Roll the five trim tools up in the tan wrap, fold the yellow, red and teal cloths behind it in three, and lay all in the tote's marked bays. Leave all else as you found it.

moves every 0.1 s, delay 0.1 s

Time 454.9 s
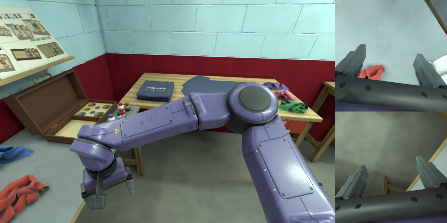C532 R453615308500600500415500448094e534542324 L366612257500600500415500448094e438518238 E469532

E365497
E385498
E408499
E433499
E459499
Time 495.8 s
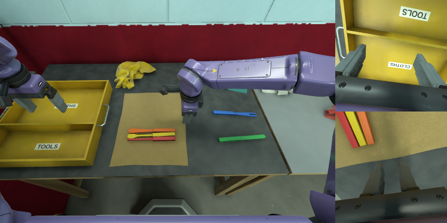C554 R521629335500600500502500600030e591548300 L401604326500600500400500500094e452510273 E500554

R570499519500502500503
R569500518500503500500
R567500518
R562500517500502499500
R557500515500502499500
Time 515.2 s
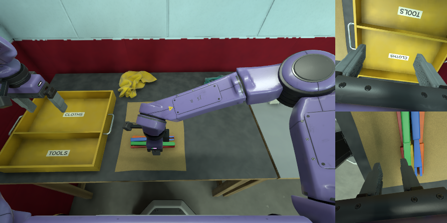C554 R492642306500600501498499600037e567553307 L401604327500600500400500500094e452510273 E500554

R537517467
R528513475
R517508485
hold
hold
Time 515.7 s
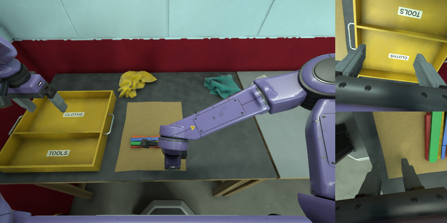C554 R504648296499600500499500600040e578553306 L401604327500600500400500500094e452510273 E500554

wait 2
L501501499
L504505496498501499500
L510514491494504497500e491499502
L517525483488508495500e482499504
L526535475483512493500e473499506
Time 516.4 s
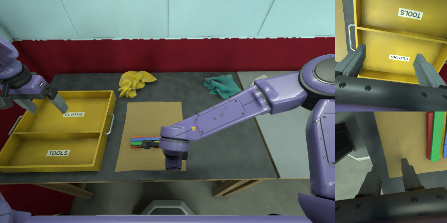C554 R505648295500600500499500600040e578554306 L401605326501600499400501500094e452510273 E500554

L534542468480517491500e465500508
L542544463478522490500e458502508
L549542462478528489500e451505508
L554536463480534489500e445508507
L557528469485539489500e440511505
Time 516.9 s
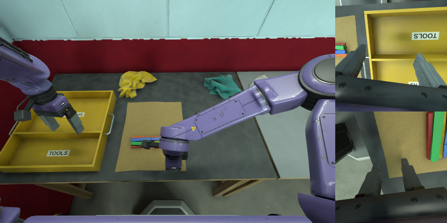C554 R505648295500600500499500600040e578554306 L415621314508595471404515522094e439511276 E500554

L557519479493542488500e436515502
L557509491501544488500e434519499
L556500501508544488500e434525498
L555495498510543487500e436531499
L550493490510542487500e439538500
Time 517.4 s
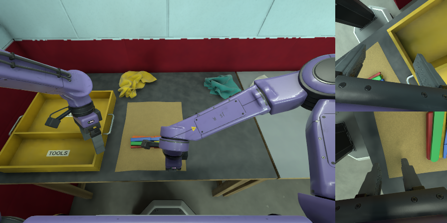C554 R505648295500600500499500600040e578554306 L437629306501591458432532567094e415517277 E500554

L542490486511539488500e443542499
L533487489514535490500e448544497
R500500499 L524483498517529491500e454542493
L517481506519523493500e461539491
L511480511520517494500e467535489
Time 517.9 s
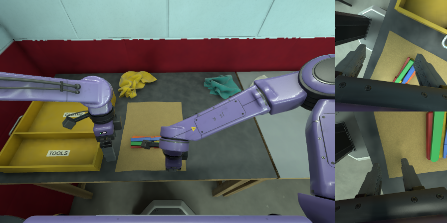C554 R505649295499600500499500600040e578554306 L453625302497597474480525595094e393532276 E500554

L507481513518512496500e474529490
L503483513515508497500e481522491
L501488510511505498500e487515493
L500493506e492509495
hold
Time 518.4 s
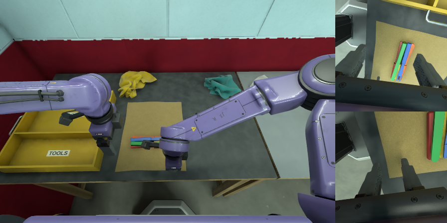C554 R505649295500600500499500600040e578554306 L456618307500600497498503600094e383543273 E500554

L500499501501500500500
hold
hold
L502507497500500500489
L503515494500500500478
L505529488
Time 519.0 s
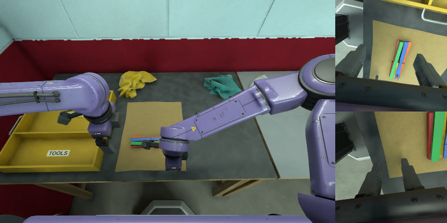C554 R505648295500600500499500600040e578554306 L456618308500600500499500600093e382544272 E500554

L507540484500500500490
L509551480e506515519
L510557477500500500489e509519524
L511558476e513522527
L510555477500500500489e513522526
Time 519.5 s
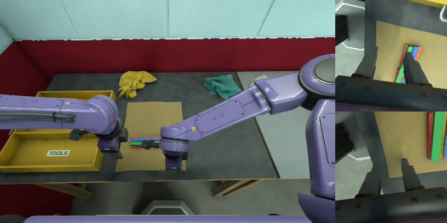C554 R505648295500600500499500600040e578554306 L459633302500600500498500600051e384548278 E500554

L508545481
L506534486
L504520491
hold
hold
